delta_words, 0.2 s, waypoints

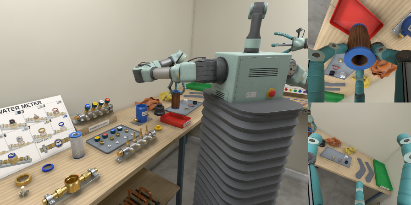R 777 33 1243, -82 7 57, 58 1 82, 142, tips 0 -82 147, 71 41 147, -71 41 147. L 154 344 1225, -3 99 17, -88 6 -47, 51, tips 0 33 146, 30 -17 146, -29 -17 146. Base. Camera 575, 0 33 95, 100 0 0

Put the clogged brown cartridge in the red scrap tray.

R right 0 tipaway 0 L right 6 down 40 near 3 tipnear 1 cw 2 tipright 1 close 14t500486496i481510493m518510493 B500500500
